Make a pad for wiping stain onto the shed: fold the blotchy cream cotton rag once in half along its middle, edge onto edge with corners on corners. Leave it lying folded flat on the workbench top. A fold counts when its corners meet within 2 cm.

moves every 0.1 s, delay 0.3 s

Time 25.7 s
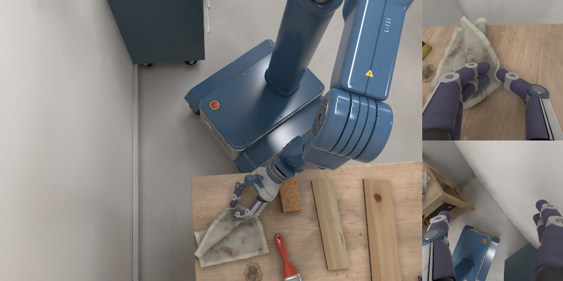C571 R421649401481581445415514550126t500425646i512574647m488574647e473551489 L518736281438563453468534588009t500515646i512489647m488488647e558618300

L503498498t500495500i500506500m500505500
L503497498501501501500t500495500i500506500m500506500
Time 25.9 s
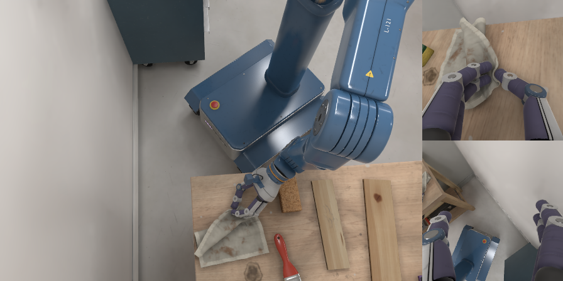C571 R421649401481581445415514550126t500425646i512574647m488574647e473551489 L518736280439563453473539588003t500511645i512492647m488491647e558618300

L503495498t500494499m500507499
L504489496503500502500t500493499
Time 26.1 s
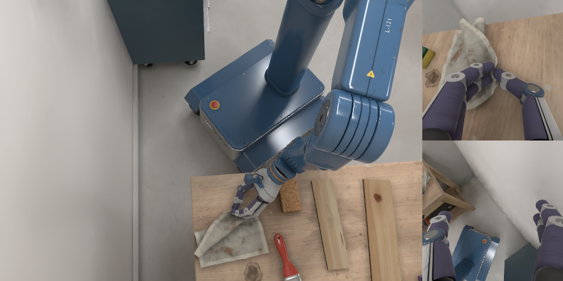C571 R421649401481581445415514550126t500425646i512574647m488574647e473551489 L518736280439563453475541588000t500509646i512495647m488493647e558618300

L506483494505499504500t500494497i500504498m500506497
L511479489506499505500t500489495i500508496m500510495
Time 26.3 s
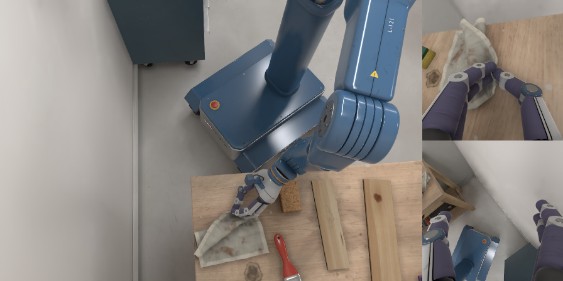C571 R421649401481581445415514550126t500425646i512574647m488574647e473551489 L519735280438563454475540588000t500509647i512498648m488493648e559618299

L515477484507500505500t500485492i500511494m500514493
L515481483507500505500t500484492i500511494m500515493
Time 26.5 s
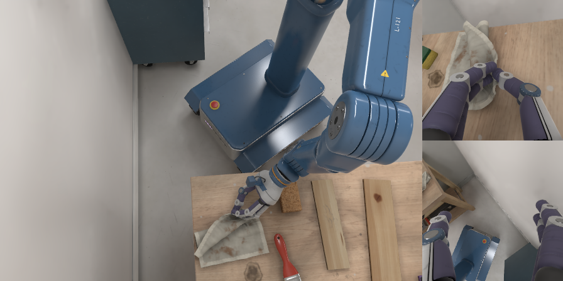C571 R421649401481581445415514550126t500425646i512574647m488574647e473551489 L519731278437563456473536589000t500508647i512498648m488494649e567614297

L513488487505500503500
L509493493
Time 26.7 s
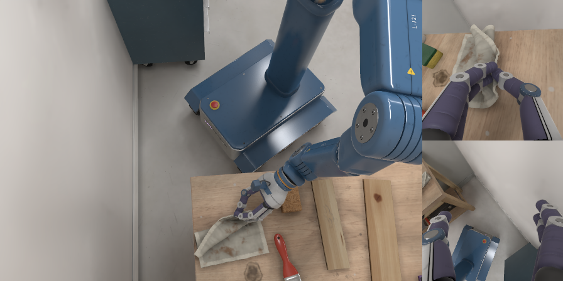C571 R421649401481581445415514550126t500425646i512574647m488574647e473551489 L521727275434563459472530591000t500506646i512500647m488494648e579610296

Lt500486493
L503498500500500500500
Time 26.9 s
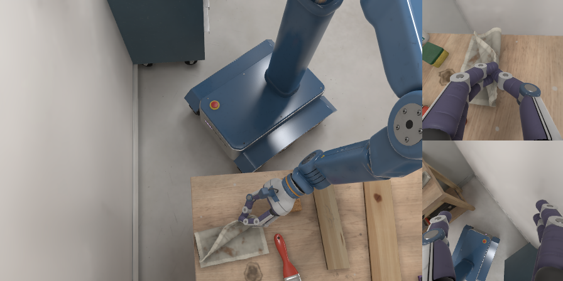C571 R422649401481581445415514550126t500425646i512574647m488574647e473551489 L523725272433563461471526592000t500506646i512500646m488495648e585610296

hold
hold
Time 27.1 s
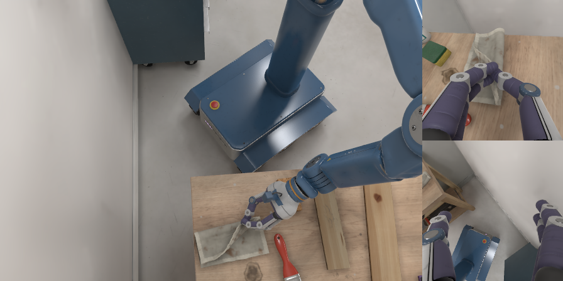C571 R422649401481581445415514550126t500425646i512574647m488574647e473551489 L524724271432563462471525592000t500506646i512500646m488495648e590609296

hold
hold
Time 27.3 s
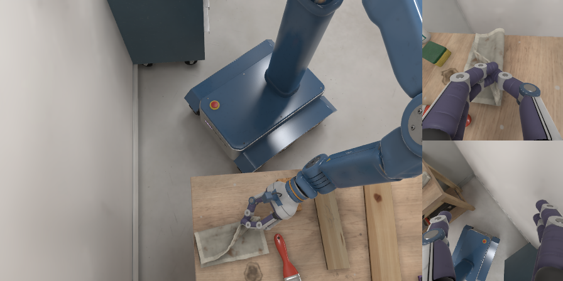C571 R421649401481581445415514550126t500425646i512574647m488574647e473551489 L524724271432563462471525592000t500505646i512500646m488497647e590609296

L502497501
hold
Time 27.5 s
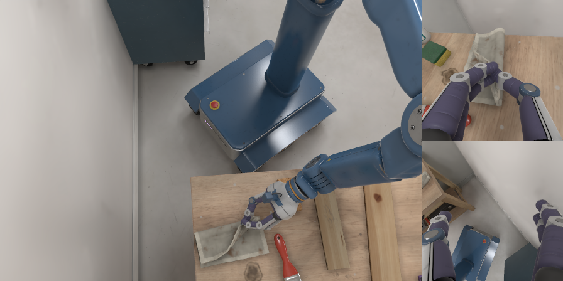C571 R421649401481581445415514550126t500425646i512574647m488574647e473551489 L524724271432563462471525592000t500505646i512500646m488497647e590609296

hold
hold
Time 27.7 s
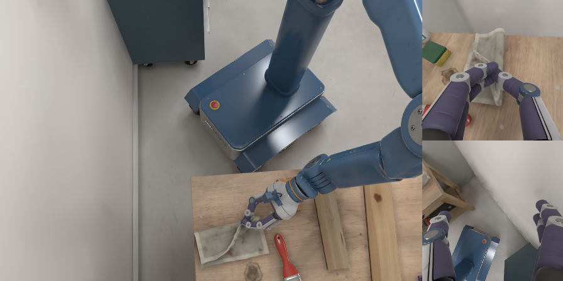C571 R421649401481581445415514550126t500425646i512574647m488574647e473551489 L524724271432563462471525592000t500505646i512500646m488497647e590609296

L507495495501499501500
L511494488503499502500
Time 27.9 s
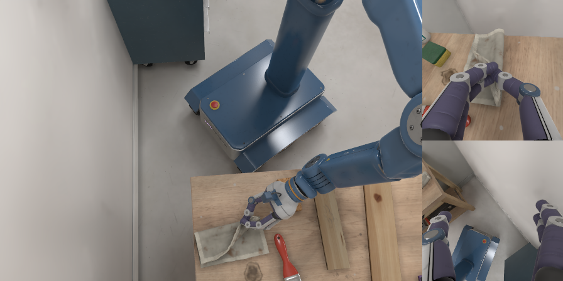C571 R421649401481581445415514550126t500425646i512574647m488574647e473551489 L524724271432563462471525592000t500505646i512500646m488497647e589609296

L517496479506500504500
L521500474508500505500m500511495
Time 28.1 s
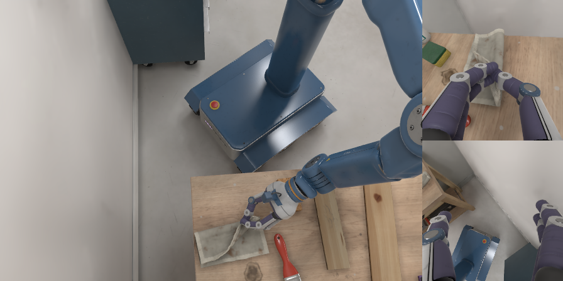C571 R421649401481581445415514550126t500425646i512574647m488574647e473551489 L524724271432563462471525592000t500505646i512500646m488497647e589609296

L521507472509499504500
L517514477509499503500
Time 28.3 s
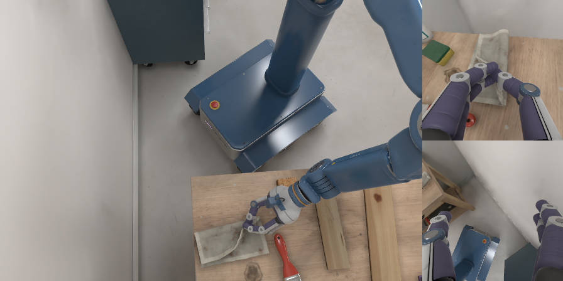C571 R421649401481581445415514550126t500425646i512574647m488574647e473551489 L526723268431562464470521593000t500505646i512500646m488498647e593609297

L511515485508500503500
L506514492507500503500
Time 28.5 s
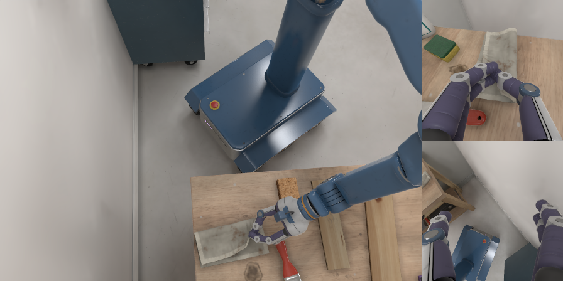C571 R422649401481581445415514550126t500425646i512574647m488574647e473551489 L530724261428562467469514594000t500505646i512500646m488498647e597611297

L505509496505499502500
L504505499
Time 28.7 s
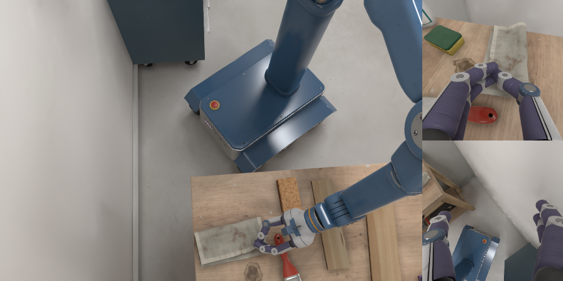C571 R421649401481581445415514550126t500425646i512574647m488574647e473551489 L533729256427562473469505595000t500505645i512500646m488499647e590615296

hold
L503499501
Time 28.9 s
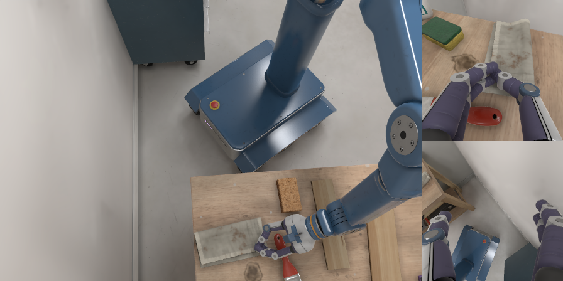C571 R421649401481581445415514550126t500425646i512574647m488574647e473551489 L533732255426562475469501595000t500505645i512500646m488499647e588617296

hold
hold
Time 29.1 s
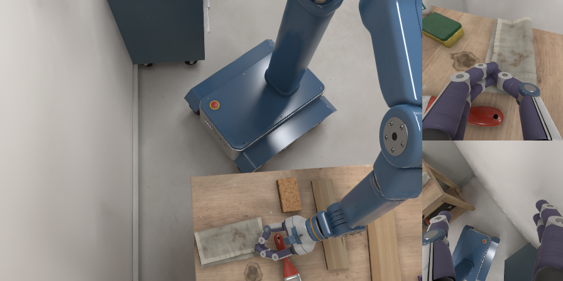C571 R421649401481581445415514550126t500425646i512574647m488574647e473551489 L533733255425562475469500595000t500505645i512500646m488499647e586619296

L505497497501500499500
L507497495501500498500
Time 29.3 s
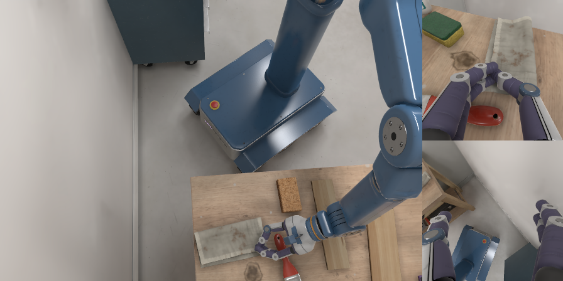C571 R421649401481581445415514550126t500425646i512574647m488574647e473551489 L533733255425562475468500595000t500505645i512500646m488499647e585619296

L507498495500500497500
L506498496
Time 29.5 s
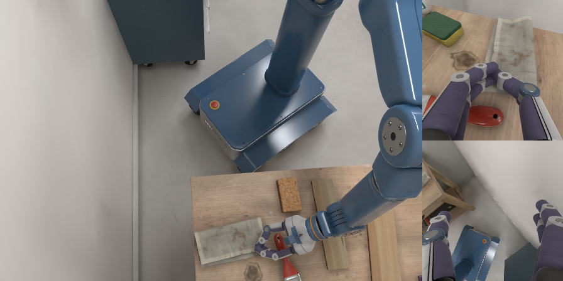C571 R421649401481581445415514550126t500425646i512574647m488574647e473551489 L534733254426562475468500595000t500505645i512500646m488499647e586619296

hold
hold
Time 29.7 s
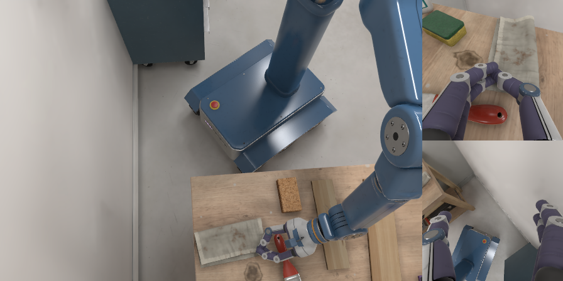C571 R421649401481581445415514550126t500425646i512574647m488574647e473551489 L534733253427563476469500595000t500505645i512500646m488499647e586619296

hold
L503498499t500490494i500506496m500506496
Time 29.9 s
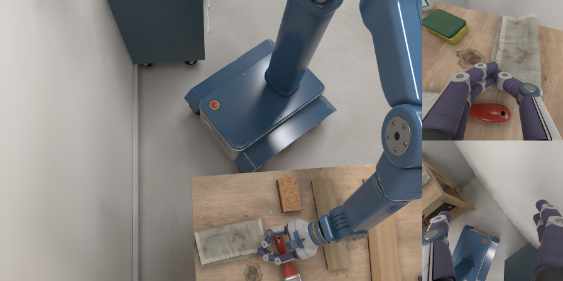C571 R421649401481581445415514550126t500425646i512574647m488574647e473551489 L535733252427564476469500595000t500505645i512500646m488499647e586619296

L504498498t500503498i500493499m500493499
Lt500519500i500478500m500479500
L503497500501499500500t500523501i500474501m500478501
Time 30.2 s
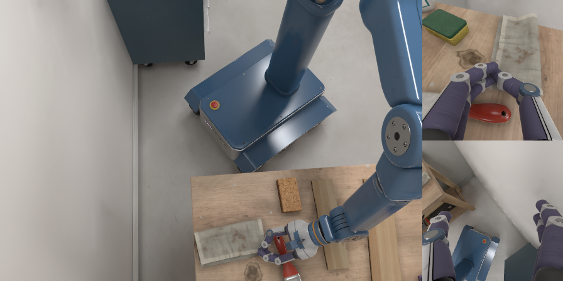C571 R421649401481581445415514550126t500425646i512574647m488574647e473551489 L535733252427564476469500595000t500505645i512500646m488499647e586619296

L503493500500496500500t500520501m500479501
L504488500498492501500t500510500m500488500
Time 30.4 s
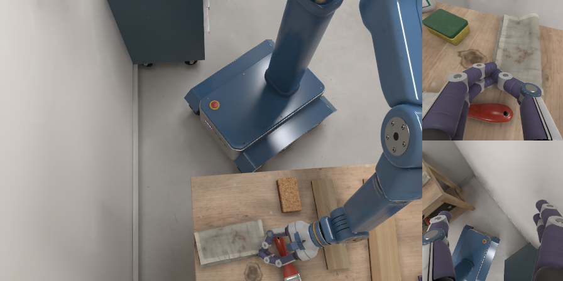C571 R421649401481581445415514550126t500425646i512574647m488574647e473551489 L535733251427564476469500595000t500510644i512493646m488492646e586619296

L506479501497486503500m500494500
L508470504496479504500
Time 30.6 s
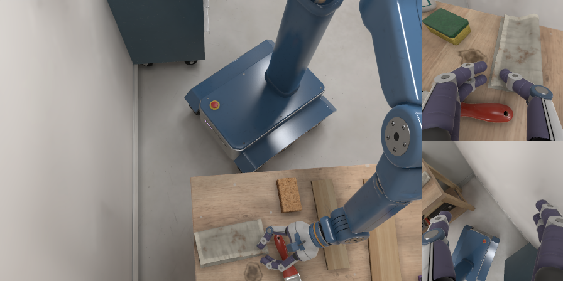C571 R421649401481581445415514550126t500425646i512574647m488574647e473551489 L535733251427564475467500595026t500523645i512479647m488481647e586619296

L509465510496475505500
L510466516496474506500
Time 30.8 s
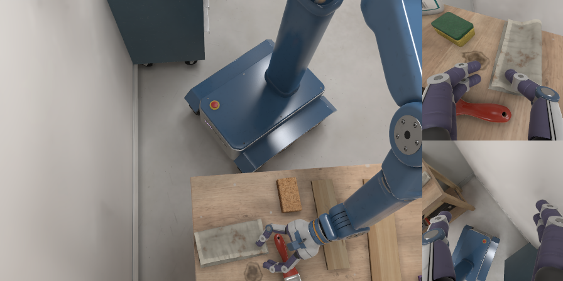C571 R421649401481581445415514550126t500425646i512574647m488574647e473551489 L536730251429563469461501592038t500529645i512473647m488473647e589617296

L510473518495475505500
L511481518495476503500
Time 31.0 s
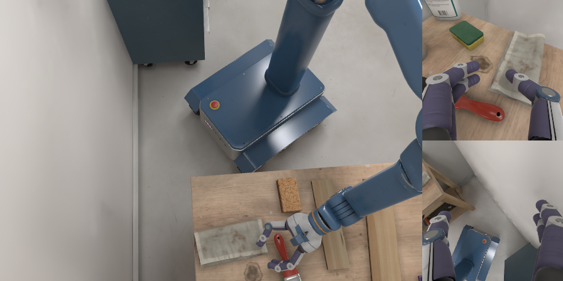C571 R421649401481581445415514550126t500425646i512574647m488574647e473551489 L536723252433559455445501584039t500529645i512472647m488472647e598613297

L509490514497482502500
L507496509498490501500
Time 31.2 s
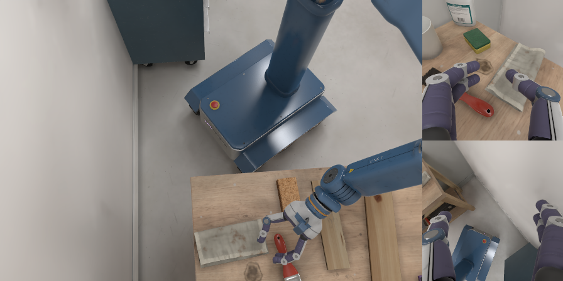C571 R422649401481581445415514550126t500425646i512574647m488574647e473551489 L537717255440555441430500571040t500529645i512472647m488472647e609612300

L505497504499496501500
hold
